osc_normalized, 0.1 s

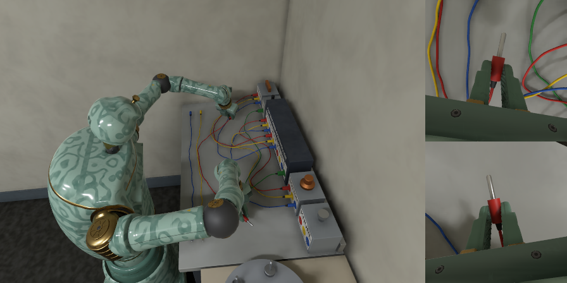R 504 -121 76, 20 -34 -92, -86 -51 0, 15. L 591 480 80, 27 28 -92, 73 -69 0, 15. Base. Camera 354 -653 989, 8 73 -68, 98 -17 -7

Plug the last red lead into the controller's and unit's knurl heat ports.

[0.082, -0.023, 0.014, -0.008, -0.001, 0.142, 0.99, 0.049, -0.168, 0.003, 0.012, 0.003, -0.150, 0.99, 0.000, 0.000, 0.000]
